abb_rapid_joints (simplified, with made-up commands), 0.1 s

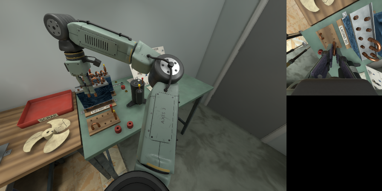R joints 29 118 -71 91 120 -107 -18, 654 186 214, -1 0 -100, 100 -2 -1, 9. Torso joints 592. Base. Head -9 39. Camera 241 -13 483, 77 -12 -63, -15 -99 0
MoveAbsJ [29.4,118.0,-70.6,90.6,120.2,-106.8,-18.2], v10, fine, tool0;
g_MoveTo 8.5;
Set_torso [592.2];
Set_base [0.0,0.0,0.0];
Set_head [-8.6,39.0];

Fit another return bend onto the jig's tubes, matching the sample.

MoveAbsJ [23.1,120.3,-74.3,80.9,119.2,-108.0,-12.0], v400, fine, tool0;
g_MoveTo 6.0;
